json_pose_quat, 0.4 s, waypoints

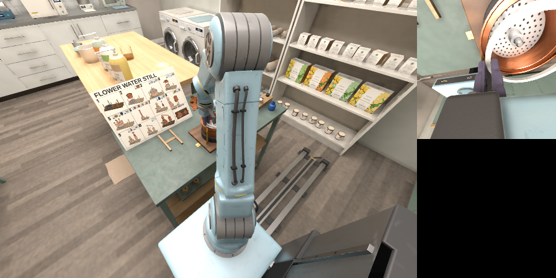R 426 -210 142, 0 0 -100, 0 -100 0, 8. Base. Camera -1 134 643, 51 -43 -75, -65 -76 0
{"arm": {"position": [0.426, -0.210, 0.142], "rotation": [0.000, -1.000, 0.000, -0.001], "gripper": 0.008}, "base": [0.000, 0.000, 0.000]}

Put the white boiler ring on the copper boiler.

{"arm": {"position": [0.431, -0.209, 0.137], "gripper": 0.000}}
